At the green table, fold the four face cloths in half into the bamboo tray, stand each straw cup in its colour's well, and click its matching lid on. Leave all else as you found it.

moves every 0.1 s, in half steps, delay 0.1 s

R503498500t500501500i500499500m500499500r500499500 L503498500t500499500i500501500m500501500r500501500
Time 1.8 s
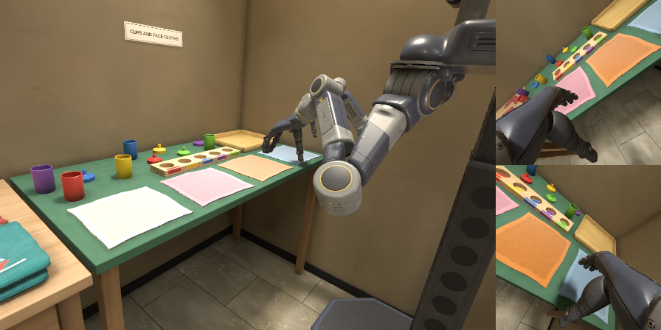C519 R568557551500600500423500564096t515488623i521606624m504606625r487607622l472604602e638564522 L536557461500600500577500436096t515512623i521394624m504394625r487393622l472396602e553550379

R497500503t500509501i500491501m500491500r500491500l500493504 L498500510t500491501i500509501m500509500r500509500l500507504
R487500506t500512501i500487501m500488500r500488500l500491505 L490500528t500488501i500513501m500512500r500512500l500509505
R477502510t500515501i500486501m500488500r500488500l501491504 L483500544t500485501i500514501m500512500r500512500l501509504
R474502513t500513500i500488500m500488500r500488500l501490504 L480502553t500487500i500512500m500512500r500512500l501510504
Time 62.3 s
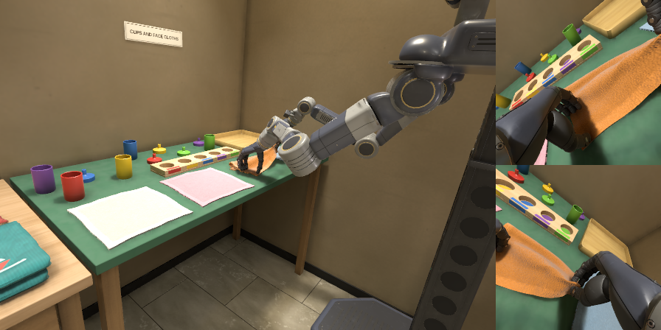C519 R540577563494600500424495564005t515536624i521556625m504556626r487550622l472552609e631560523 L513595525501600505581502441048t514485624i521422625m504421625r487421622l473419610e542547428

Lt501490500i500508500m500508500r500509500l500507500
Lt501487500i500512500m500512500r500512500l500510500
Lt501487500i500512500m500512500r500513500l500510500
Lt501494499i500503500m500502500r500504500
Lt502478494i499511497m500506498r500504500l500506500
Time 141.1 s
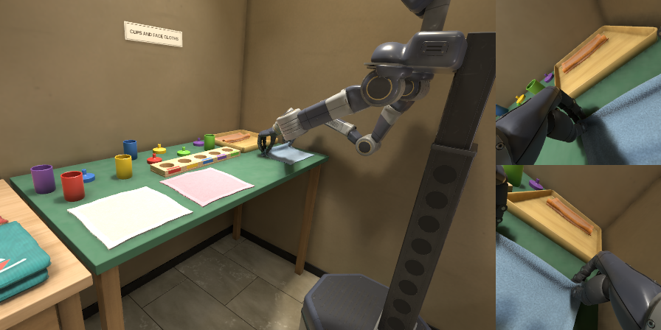C519 R566590627488599504424488564009t512536625i522551626m504569625r487553621l472555609e650569561 L532591590493599511576512436004t515466625i521447625m504447626r487453622l473451609e545538488

R493498507489500485500 L490498507489500485500
R494498505489500488500 L491498505491500487500
R493498504492500491500 L494498503492500491500
R496498501496500496500 L497498500496500496500
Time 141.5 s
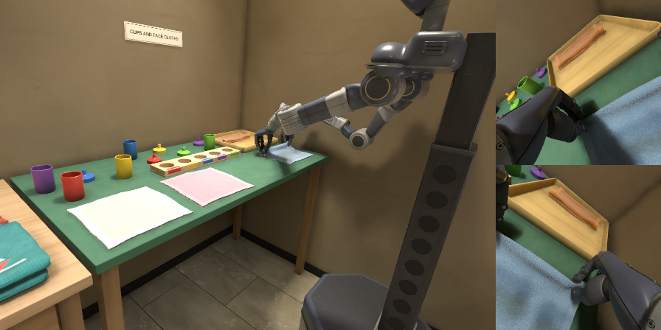C519 R564590628499600495423503564009t512536625i522551626m504569625r487553621l472555609e643563568 L530591591505600502577497436004t515466625i521447625m504447626r487453622l473451609e546533494

L500498497
hold
R501496499
hold
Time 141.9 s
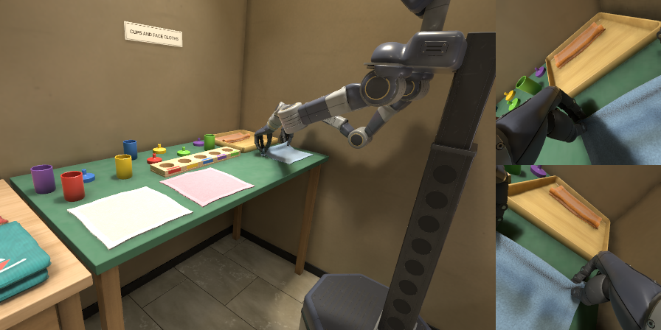C519 R564590628500600494423503564009t512536625i522551626m504569625r487553621l472555609e642562569 L530590591505600501577497436004t515466625i521447625m504447626r487453622l473451609e546533494

hold
hold
R501498499
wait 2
Rt503503499i499499500m500501500r500503501l500502500 Lt500498500i500499501m500498500r500497500l499497501
Rt503492500i500511502m500506500r500510501l498512501 Lt500507500i500488502m500488501r499485502l497485502
Rt503481499i499522501m500510500r500521501l499520501 Lt500517500i500480501m500478500r499474502l498473501
Rt502478499i499527499m500510500r500523500l500522500 Lt500520499i499478499m500483499r500475500l501473499
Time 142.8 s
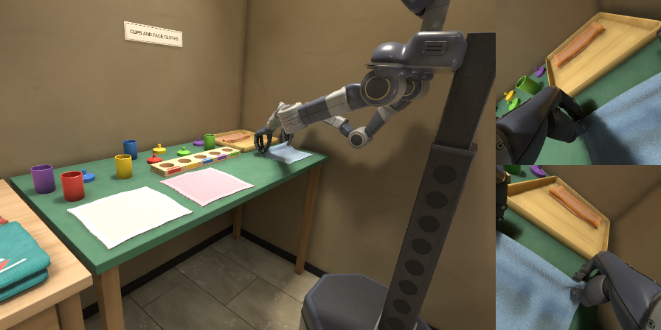C519 R564590629500600494423503564024t515529625i522561627m504574625r487564622l471567610e642562569 L530590591505600501577497436022t515473625i521437627m504435627r487439624l470436611e546533494

Li500483498m500486499r501485499
Rt500493500r500508499l501508499 Lm500492499r501491498l502491499
Rl501504499 Lr500494499
Li500499500r500496499
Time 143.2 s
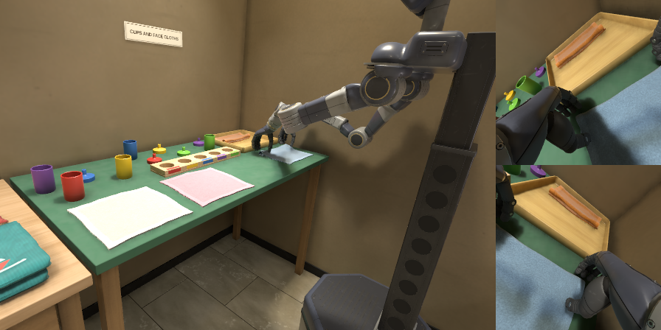C519 R564590629500600494423503564052t515513624i521580626m504580625r487580622l472582609e643562569 L530590591505600501577497436051t515486624i521420625m504420625r487421622l472417610e546533494

hold
hold
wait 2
R501488499 L501488499
R501476499 L503476497
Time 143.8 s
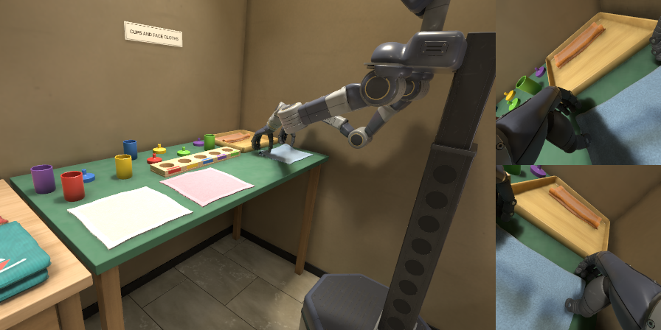C519 R564590629500600494423503564052t515513625i521581626m504580625r487580622l472583609e642562569 L530590591505600501577497436052t515487624i521420625m504420625r487419621l472417610e546533494

R503470497 L506470495
R505474493 L509474492
R507482493 L510482491
R510492491 L513492488
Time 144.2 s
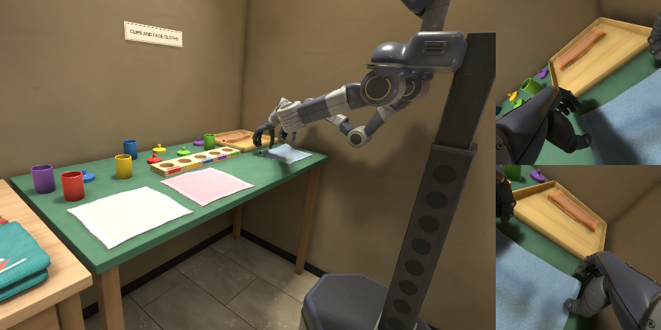C519 R565584628500600494423503564052t515513625i521581626m504580625r487580622l472583609e642562570 L531585590505600501577497436052t515487624i521420625m504420625r487419621l472417610e545532493

R513500488 L519500486
R519504486499500499500 L521502481499500499500
R522504483 L524504479e496504490
R522508483499500499500 L525508480499500499500e496504490
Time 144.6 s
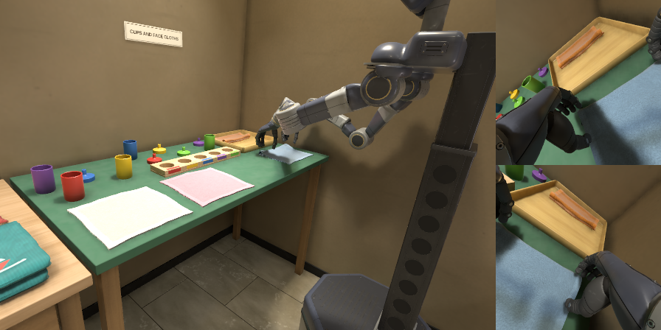C519 R569585625500600494423504564052t515513625i521581626m504580625r487580622l472583609e645564567 L536585587506600501577496436052t515487624i521420625m504420625r487419621l472417610e544534490

R521510484 L524512482
R518510487 L519512483499500499500
R512504492 L512504489
hold
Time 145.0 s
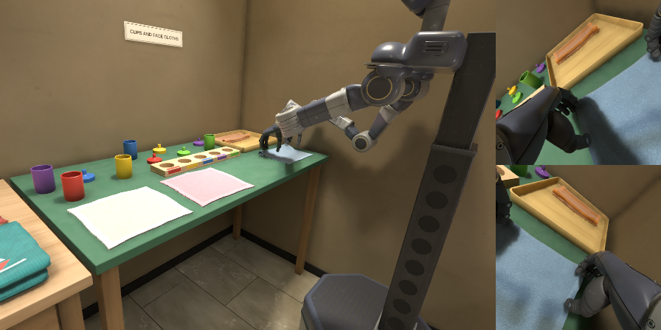C519 R572587623500600493423505564052t515513625i521581626m504580625r487580622l472583609e647566565 L540587584507600500577495436052t515487624i521420625m504420625r487419621l472417610e544535488

hold
hold
R500504497t500503500i500499500r500497500l500496500 L501504499t500497500i500501500r500503500l500503500
R500512497t500512499i500494500m500497500 L501512499t500488499i500506500m500503500
R500516500t500504500i500499500m500499500 L501518499501500501500t500496500i500502500m500501500
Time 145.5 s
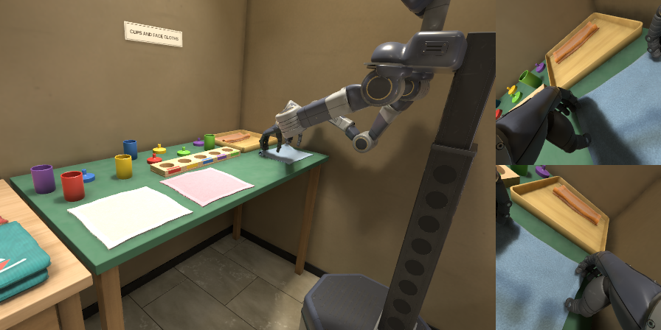C519 R572589623501600493423505564047t515517624i521579626m504580625r487578622l472580609e647566564 L540589584507600500577495436047t515483624i521422625m504420625r487422621l472420610e544536488

R500518500t501512498i500493499m500496499 L500518500t500488499i500507500m500504500
R500518500501500501500t500496500i501500500m500498500 L500518500t500504501i499500500m500502500
R500520500 L500518500501500501500i500499500
R500516500i500502500 L500516500
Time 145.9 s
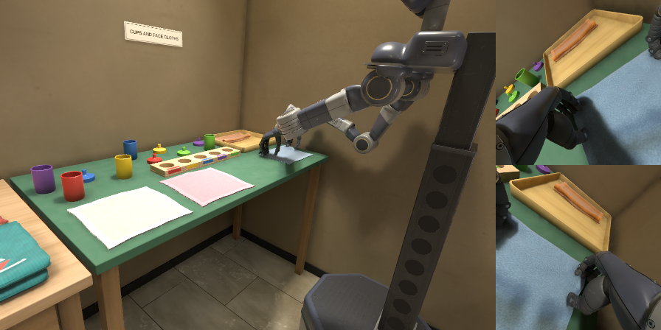C519 R572593623500600494423504564042t515520624i521576625m504577625r487578622l472579609e648567563 L540593584506600501577496436042t515481624i521424625m504424625r487422622l472420610e545538488

R501512499 L501514499
R500508497
Ri500501500
R501504499500500500500 Lm500499501
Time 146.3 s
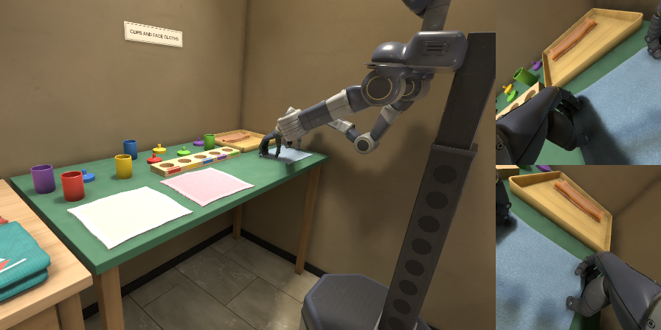C519 R572594623500600494423503564044t515517624i521576625m504576625r487578622l472579609e648567563 L540595584505600501577497436045t515483625i521423625m504423625r487422622l472420610e546539488

hold
Rm500501501
Ri500502501
Rt500504500i500497501m500497501r500496500l500495500 Lt500495500i500504500m500504500r500504500l500502500
R504502496t500505500i500496500m500495500r500495500 L503502497t500494500i500505500m500505500r500505500l500503500
R507504493i500494500m500495500r500495500l500495500 L506502495m500505500r500505500l500503500
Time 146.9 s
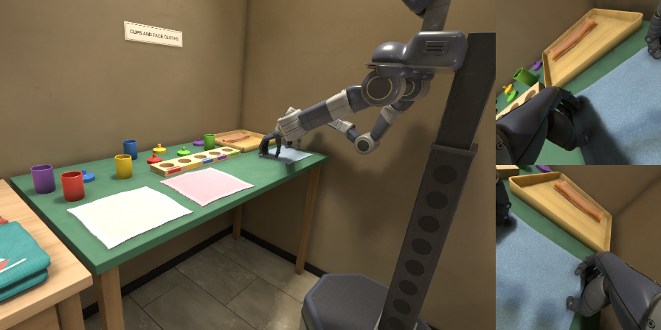C519 R572594623499600495423503564043t515518624i521575626m504576625r487577622l472578609e649567563 L540595585505600501577497436043t515482625i521424625m504424625r487423622l472421610e546539488

R509504492t500504500i500494500m500495500r500495500l500495500 L509502492t500495500i500505500m500505500r500505500l500503500
R509502492t500504500i500494500m500495500r500495500l500495500 L509502489t500495500i500505500m500505500r500505500l500503500
R509500492i500494500m500495500r500495500l500495500 L508502491t500495500i500505500m500505500r500505500l500504500
R509500492t500504500i500494500m500494500r500495500l500495500 L507500493t500495500i500505500m500506500r500505500l500504500
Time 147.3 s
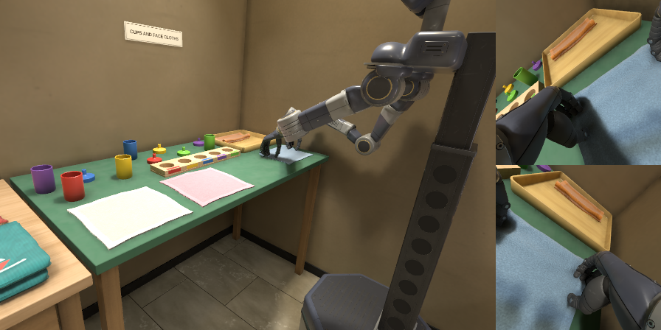C519 R573595623499600494423503564032t515523624i521568626m504571626r487570622l472571609e650568561 L541595584505600501577497436031t515476625i521429625m504430626r487430622l472425610e546539487

R507500493t500504500i500494500m500494500r500495500l500495500 L507500493t500495500i500505500m500506500r500505500l500504500
R507500493t500504500i500493500m500494500r500495500l500495500 L509502492t500495500i500506500m500506500r500505500l500504500
R507500493t500504500i500493500m500494500r500495500l500495500 L507500493t500495500i500506500m500506500r500505500l500505500
R507500493t500504500i500495499m500494499r500495500l500495500 L507500493t499495500i500506500m500506500r500505500l500505500
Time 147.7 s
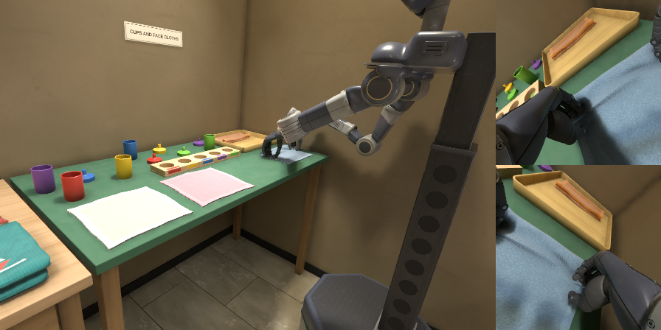C519 R574595621499600494423503564019t515528624i521560626m504564626r487563622l472564609e651569560 L542595582505600501577497436017t516469625i521436626m504436626r487437622l472430610e546540486

R506500495t500504500m500494499r500495500 L507500493t499495500i500506500m500506500r500505500l500506500
R506500495t500505500l501498500 L505500493t500492498i500505499m500504499r500506500l500510500e496496498
R506496495t499505500m500497500 L505498493t502479492i499512496m500508497r500506500l500511500
R506494495t499503500i500501500m499500500r500499500l500498500 L505496493t503472487i499516493m500510495r500505500
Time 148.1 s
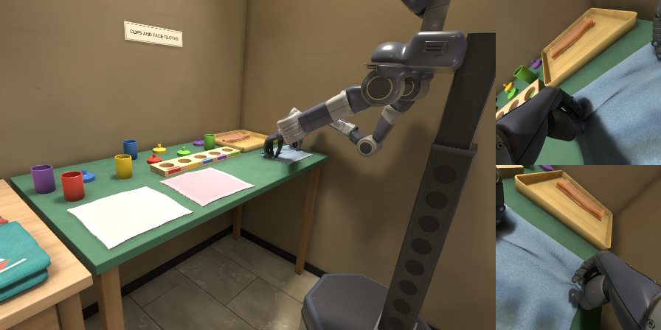C519 R576595620500600494423503564009t516533624i521557625m504558625r487557622l472559609e651570559 L543595582505600501577497436004t515461624i521442625m504441626r487444622l472440610e545540486

Rt501513496i500493498m500496499r500494500l500494500 Lt502481492i499512495m500507497
Rt503524490i499486495m501492497l500494500 Lt502486494i499511496m501504498
Rt503522490i499486495 Lt501489496i499509497
Rt501512495i499492497m500496498r500498500l500498500 Lt501492497i500508498m501503499r500501500
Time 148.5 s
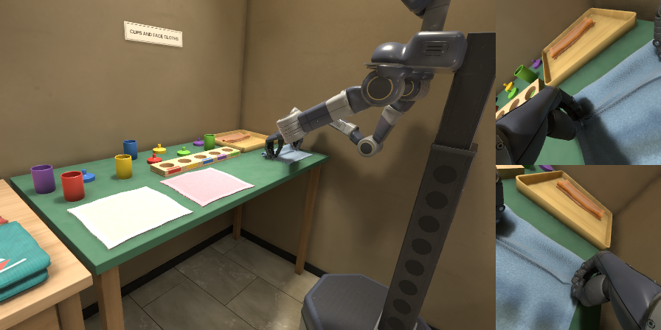C519 R576594620500600494423503564000t516544622i521552624m504554625r487553622l472555609e652570559 L544594581506600501577496436000t515458623i521442625m504444625r487448622l472446610e545540486

Rt502505498i500493498m500499500r500498500l500498500 Lt501494498i500507498m500502499
Rt502502499i500494498 Lt501495498i500506498l501501500
Rt501499501i500495499m500500501 Lt500497499i500505499m500502500
Rt501498501i499497499r500499500l500499500 Lt500498500i500504499
Rt501497501m500501500 Lt500498500m500501500
Rt501497501i500498499m500501500l500499500 Lt500498500r500501500
R500500497t500497501i500499500 Lt500499500l500501500
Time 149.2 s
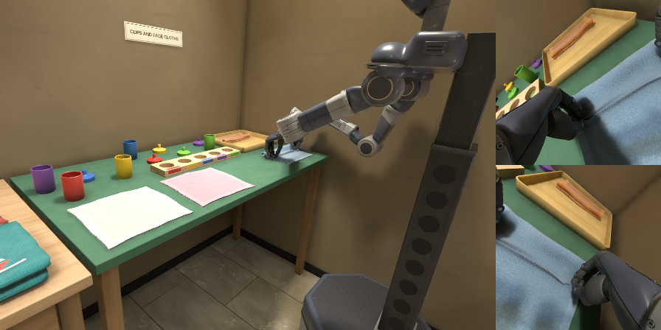C519 R576594620500600494423504564000t515542622i521552625m504552624r487549622l472551609e652570559 L544594581506600501577496436001t516460624i521443626m504444625r487448622l473447610e545540486

Rt500497501m500501501
Li500502500m500501500r500501500
Ri499500500 Lt500499500
Rt501498501
Lr500501500l500501500
R501496499t500498501i501500500 L501496499m500502499
R501488499 L501488499
R501480499 L501480499
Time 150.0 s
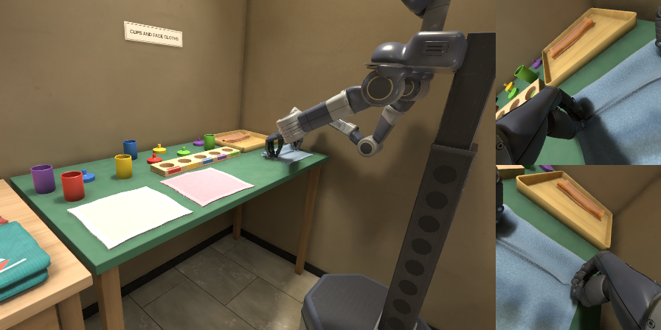C519 R576594620500600494423504564000t515539624i520553625m504553625r487549622l472550609e652570559 L543594581506600501577496436002t516461625i521444626m504444625r487450622l473448610e545540486

R499474499r500499500 L500474497m500501500
R500474497i500504500m500503500r500508500l500505500 L500472497
R501476499l500508500 L501474499
R501484499l500506500 L501482499i500502499r500501500
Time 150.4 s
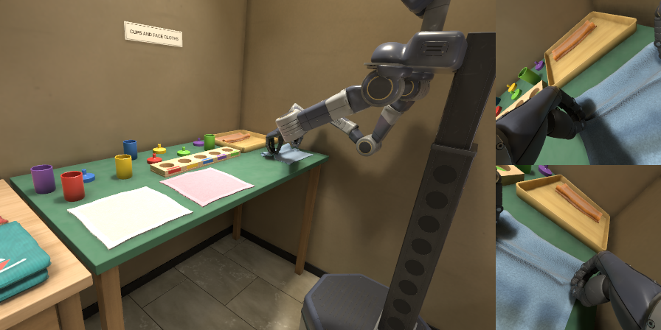C519 R576589620500600494423503564002t515538624i521554625m504555625r487553622l472553609e650569561 L544589581506600501577496436001t516461625i521444626m504446625r487451622l473449610e544538486

R501492499l500504500
hold
hold
hold
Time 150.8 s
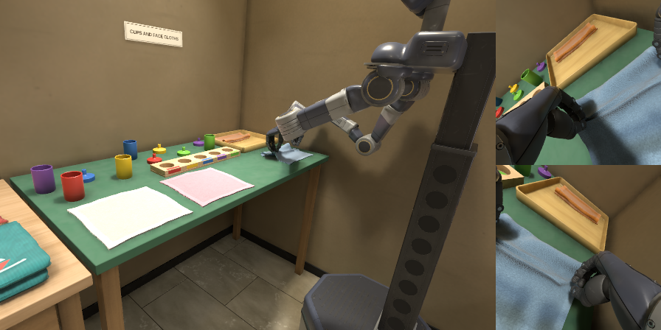C519 R576587620500600494423504564004t515538624i521556625m504556625r487557622l472558609e650568561 L544587581506600501577496436001t516461625i522445625m504446625r487451622l473449610e544538486

Rt500491500i500509500m500509500r500509500l500508500 Lt499500500i500499500m500498500r500497500l499498500
Rt500482500i500517500m500514500r501515500l501513500 Lt499509500i500491501m500490501r500492500l498490501
Rt500481500i500518500m500518500l499516500 Lt499518500i500482500m500487500r499476500l499481501
Rr500511500l500512500 Lt500520500i499481500m500484500r500473501l501477500
Rr500507500l500508500 Lm500487500r500482500
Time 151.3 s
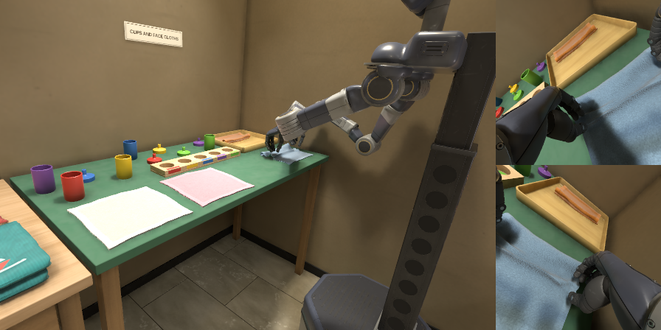C519 R576587620500600494423504564033t515523624i521571625m504570625r488570622l472571609e650568561 L544587581506600501577496436017t515469625i522436626m504437626r487441622l471438611e544538486

Lr501493499
Lm500496500l500496499
Ll500498499
hold
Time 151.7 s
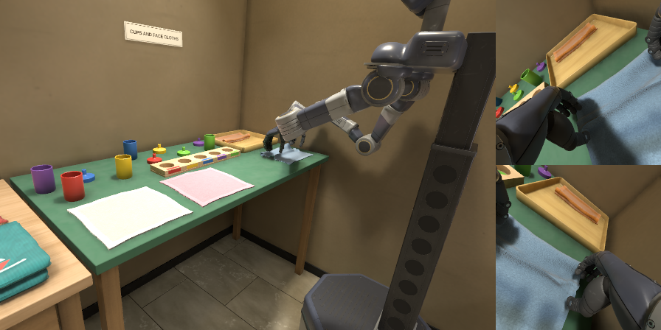C519 R576587620500600494423504564045t515517624i521576625m504576625r488577622l472579609e650568561 L544587581506600501577496436044t515483625i521424626m504424626r488423622l472422610e544538486

hold
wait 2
R496502501t500493500i500508500m500508500r500508500l500507500 L499502501t500507500i500493500m500492500r500493500l500493500
R493504504500500497500 L493504504
R491506505 L491508505499500499500
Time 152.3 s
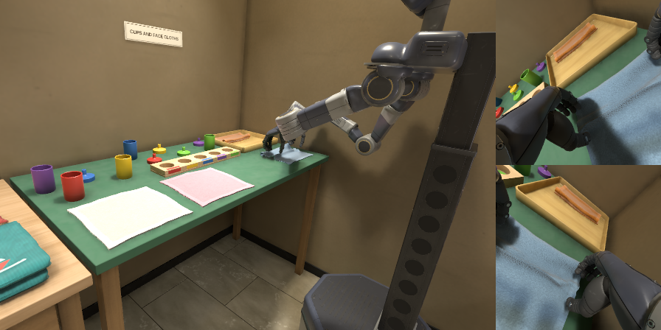C519 R575588620500600494423504564052t514513624i521581625m504580625r488581622l472583610e650568561 L543588582506600501577496436051t515486625i521420626m504419626r488419622l472417609e544538486

R491510505499500499500 L491510505r500498500
R494514503 L496512504
R499514501 L499514501
R500514500 L499516499500500500500
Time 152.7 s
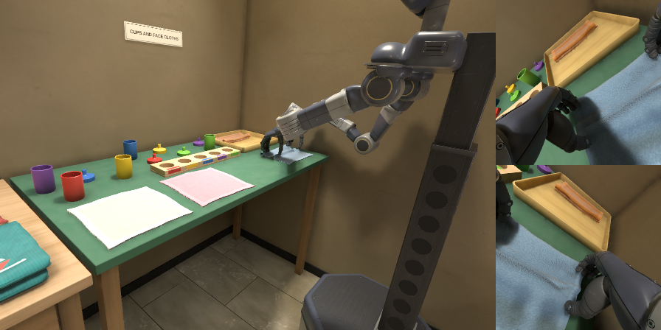C519 R574591622501600493423505564059t514510624i521584625m504584625r488585622l472586609e649568563 L542591583506600500577495436058t515490625i521417626m504416625r488416622l472414609e545538487

R500514500 L499516499
R500514497 L501514499
R502514496 L501510499e500496503
R502512496
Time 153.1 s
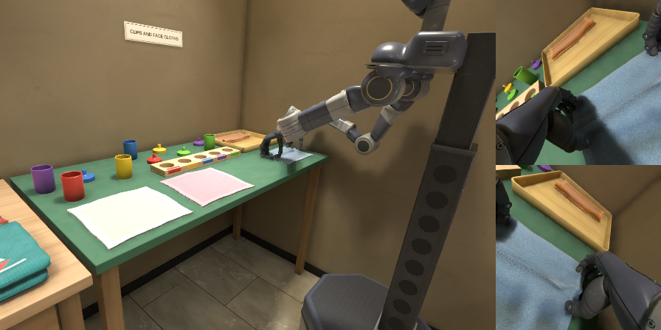C519 R574593622501600494423504564059t514510624i521584625m504584625r488585622l472586609e649568562 L542594583507600500577495436059t515490625i521417626m504416625r488416622l472414609e546539487

Ri500498500 L499502499
Ri500498500
Ri500498501 Li501499500
Ri500498501
Rm500500501
Ri500498500
R503502495 L504500496
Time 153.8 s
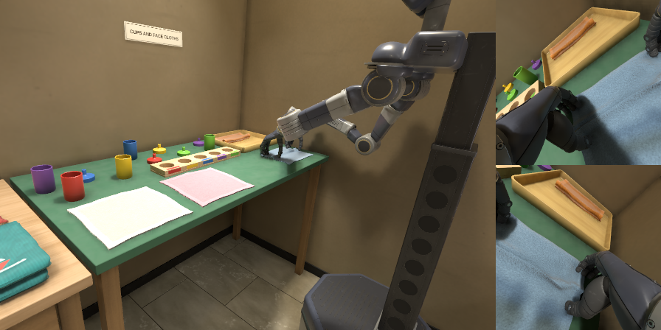C519 R574594622501600494423504564060t514510624i521584626m504584625r488585622l472586609e649568562 L541594583506600500577495436058t515490625i521417626m504416625r488416622l472414609e545538487

R506504492i501498500 L506500495
R508504491 L507502493
R510502491 L510502491i500500499m500501500
R512502489 L512500489
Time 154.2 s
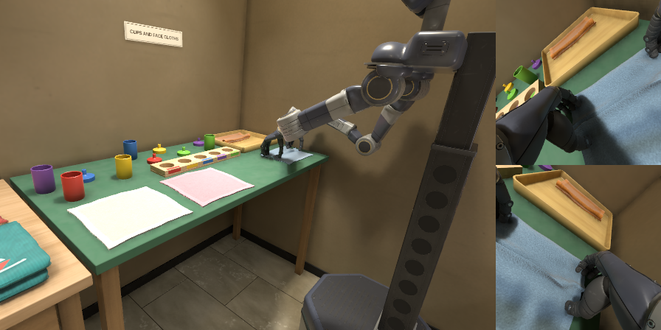C519 R575594621501600494423504564059t514510624i522583626m504585626r488585622l472586609e650569560 L543594582506600500577495436060t515490625i521415625m504415625r488416622l472414609e545539487

R512502489 L512500489m500502500
R512500489i499499500 L511500488
R512500489m500498499 L511500488
R513500488i500500499 L512500489i500501501
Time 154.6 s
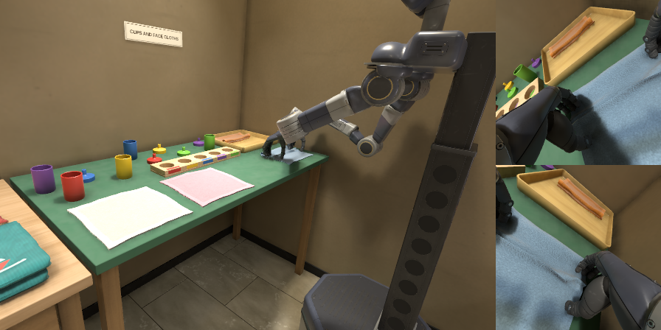C519 R577595619501600494423505564059t514510624i521583626m504585626r488585622l472586609e652570559 L545595580506600500577495436059t515490625i521416625m504416625r488416622l472414609e545540485

R513500488i500501499 L512498489
R512498489i500501500m499498500 L512498489
R512498489 L512500489m500501499
R512500489 L512500489
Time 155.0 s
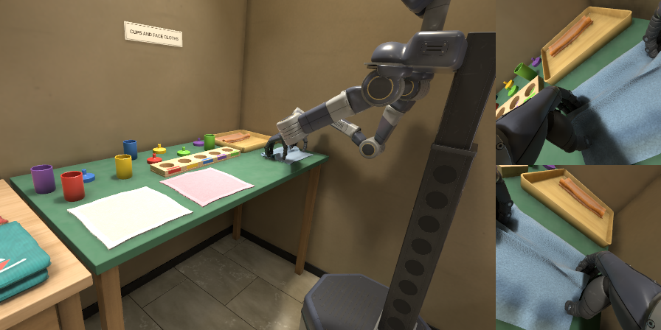C519 R580595617501600493423505564059t514510624i521584625m503584625r488585622l472586609e654571556 L547595578506600500577495436058t515490625i521416626m504416625r488416622l472414609e545541484

R510500491 L510500491
R509500492 L510500491
R509498492m501498500 L508498491
R509498492 L506498492
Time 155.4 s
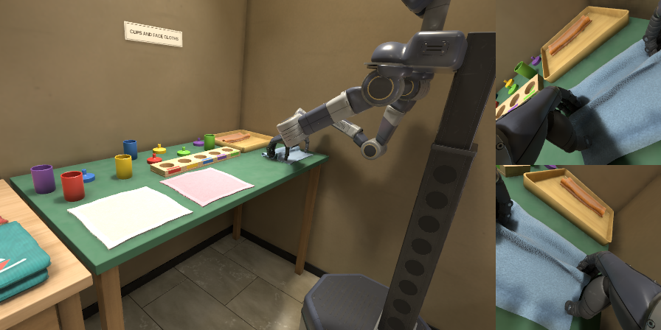C519 R582595615501600494423505564059t514510624i521584625m503584625r488585622l472586609e655572555 L549595576506600500577495436059t515490625i521416626m504416625r488416622l472414609e545542482

R507500493 L506498495m500501501
Rm500499500 L504500496
Lm500500501
hold
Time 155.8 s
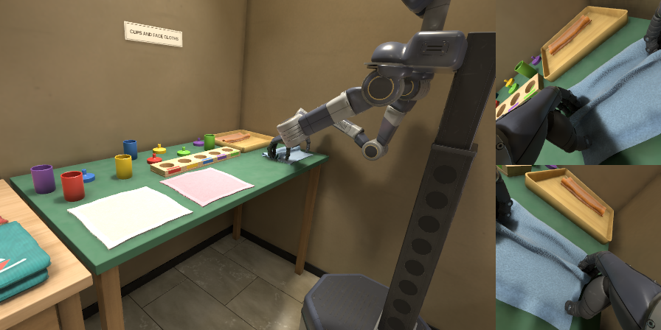C519 R582595615501600493423505564059t514510624i521584625m504583625r488585622l472586609e656572554 L550595576506600500577495436059t515490625i521416626m504416626r488416622l472414609e545543482

hold
R499498499t501506500i500495500m500495500r500495500l500495500 L500498500t500496500i500505500m500505500r500505500l500505500
R497498500
R496500501t500505500i500495500m500495500r500495500l500496500 L499500501t500496500i500505500m500505500r500505500l500505500
Rt500504500i500495500m500495500r500495500l500496500 L497500500t500496500i500505500m500506500r500505500l500505500
R499498501t500504500i500495500m500495500r500495500l500496500 L497498500t500496500i500505500m500506500r500505500l500505500
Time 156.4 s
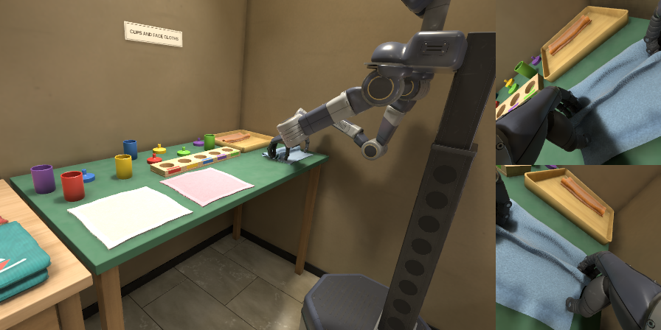C519 R582595615501600493423505564047t515516624i521578625m504578625r488578622l472580609e655572555 L549595576506600500577495436048t515485625i521422626m504421626r488422622l472421609e545542482

R497498503t500504500i500495500m500495500r500495500l500496500 L499498501t500496500i500506500m500506500r500505500l500505500
R497500503t500503500i500495500m500495500r500494500l500496500 L499500501t500495500i500506500m500506500r500505500l500505500
R497500500t500504500i500495500m500495500r500494500l500496500 Lt500495500i500506500m500506500r500505500l500505500
R497498500i500495500m500495500r500494500l500495500 L497498500t500495500i500506500m500506500r500505500l500505500
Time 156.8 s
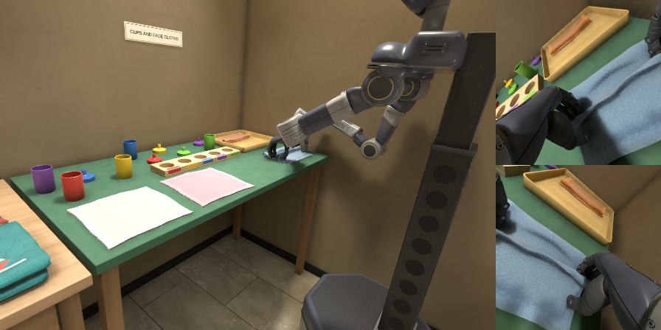C519 R581595616501600493423505564037t515520624i521572626m504572625r488571622l472574609e654571555 L549595577506600500577495436036t515480625i521430626m504428626r488429622l472428609e545542483

R499498501t500504500i500494500m500495500r500494500l500495500 Lt500495500i500506500m500507500r500505500l500505500
R499500501t500504500i500494500m500495500r500494500l501495500 L499500501t500494500i500506500m500507500r500505500l500505500
R497500503t500504500i500494500m500495500r500494500l501494500 L499500501t500494499i500506499m500507499r500505500l501505500
R497498503t500504500i500494500m500494500r500494500l500495500 L497500500t500494500i500506500m500507499r500505500l501505500
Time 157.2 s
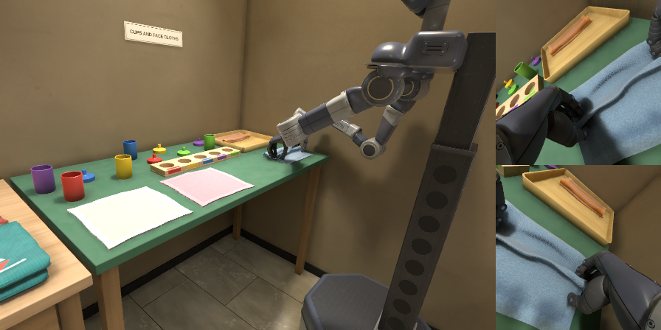C519 R580595617501600493423505564026t515525624i521565626m504566626r488563622l473568609e654571556 L548595578506600500577495436022t515473625i521437626m504436626r488435622l472434609e545542483

R499498501t500504500i500494500m500494500r500494500l500495500 L497500500t500495500i500506500m500507499r500505500l500505500
R497498500t500504500i500494499m500494499l500495500 Lt500496500m500506500r500505500l500505500
R497498500t500504500i500495499m500494499l500494500 L500498500t500495500r500505500l500504500
R499500501t500504500i500497500m500495500 L499498501t500495500
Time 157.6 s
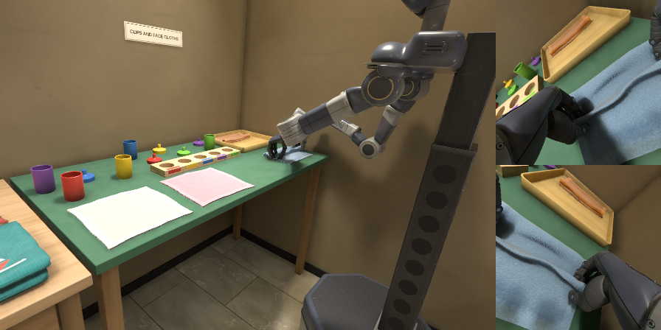C519 R579595617501600493423505564014t515529624i521558625m504559625r488558622l472561609e653571557 L547595578506600500577495436010t515468625i521443626m504443626r488441622l472440609e545542483

R497500503t500505500 L499498501t500499500i500501500r500503500l500503500
R497498503t500505500 L497498500t501486495i499509497m500505498r500508500l500507500
R497498500t500505500 L497500500t502476490i499515494m500508496l500507500
Rt500507498i500495498m500498499r500493500l500494500 Lt502480492i499512495m500507497
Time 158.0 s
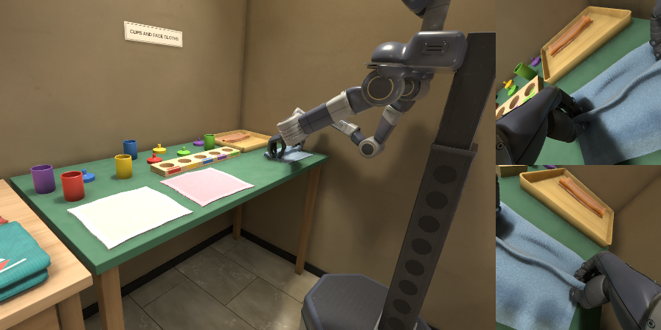C519 R578595618501600493423505564007t515534624i521556626m504556625r488557622l472559609e653570558 L547595578507600500577495436003t516464624i521445625m504445625r488447622l472446609e545542484

R500498500t501518493i499488496m500494498r500492500l500493500 Lt501485495i499510497m500504499
Rt502522491i499486495m500493497r500493499l501494500 Lt501488496i499508497
Rt502516494i499490497 Lt501490497i499508498r500501500l500501500
Rt501513496i500492497m500496499l500498500 Lt500492498i500506498m500503499
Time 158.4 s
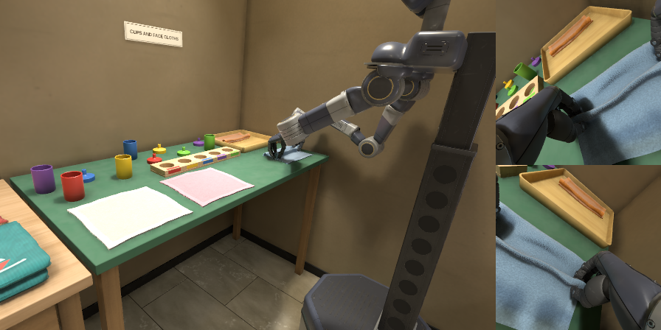C519 R578595618501600493423505564003t515536624i521554626m504554625r488549621l473551610e652570558 L547595579507600500577495436003t515464624i521445626m504446625r488451622l472449609e545542484

Rt501510497i500493498m500497499r500499500 Lt500494498i500505498m500502499r500501500l500501500
Rt501507498i500494498 Lt500495499i500504499r500501500l500501500
Rt500506499i499495499r500498500l500499500 Lt500496499m501501500
R500498497t500504499i499496499m500498500 L501496499t500497499i499504499e496492504
R500488497t500504499i499497499 L500486497i499503499
R501476499501500501500t500504499 L499476499501500501500t499497499
